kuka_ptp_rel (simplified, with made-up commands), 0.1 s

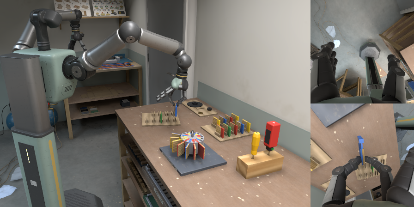R joints 5 127 -44 84 -64 48 -39, 250 -704 193, -7 15 -99, -39 90 17, 3, tips 0 -10 145, 23 104 128, 0 11 146, -23 104 128. L joints 141 12 -144 65 -84 60 -149, 606 238 375, 0 0 -100, 0 -100 0, 126, tips 0 76 145, 23 -74 147, 0 -74 147, -23 -74 147. Torso joints 731. Base. Camera -987 -1121 678, 86 38 -35, 40 -92 -1

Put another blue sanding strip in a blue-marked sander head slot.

R: PTP_REL {A1 -1.58, A2 -0.63, A3 -2.88, A4 -4.35, A5 1.00, A6 2.57, A7 -3.79}
R: GRIP(0.0)
